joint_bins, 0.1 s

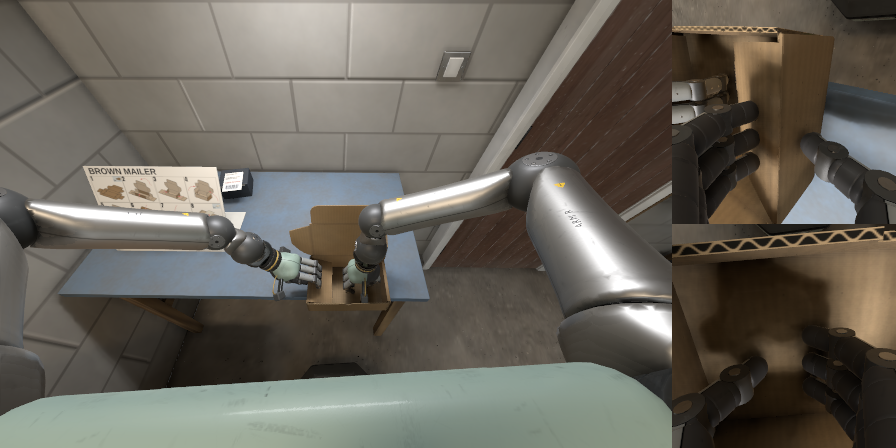R joints 84 25 -116 110 -63 -17 85, 414 -94 21, 4 2 -100, 4 100 3, 26, tips 0 -22 145, 23 22 147, 0 22 147, -23 21 147. L joints 87 44 -124 114 -26 0 57, 418 61 61, -1 -57 -82, 8 82 -57, 31, tips 0 22 144, 23 -28 146, 0 -26 146, -23 -26 146. Torso joints 787. Base. Head -3 52. Camera 125 -2 708, 62 -3 -79, -5 -100 0

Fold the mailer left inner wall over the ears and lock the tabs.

128 128 128 128 128 128 128 76 128 128 128 128 128 128 128 128 128 128 128 128 131 121 129 128 119 123 136 58 128 128 128 128 128 128 128 128 128 128 128 128 128 128 128 128 128 128
